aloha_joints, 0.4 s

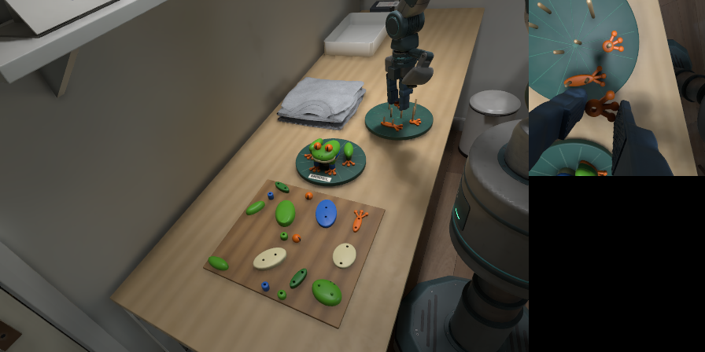R joints 47 33 120 1 34 -91, 329 -317 132, -7 9 -99, -68 72 11, 35. Torso joints 268. Base. Camera 302 673 748, 38 -65 -66, -92 -35 -18
[0.821, 0.573, 2.089, 0.016, 0.592, -1.593, 0.39, 0.268, 0.000, 0.000, 0.000]

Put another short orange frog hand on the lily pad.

[0.977, 0.650, 1.980, -0.087, 0.611, -1.960, 0.34, 0.268, 0.000, 0.000, 0.000]
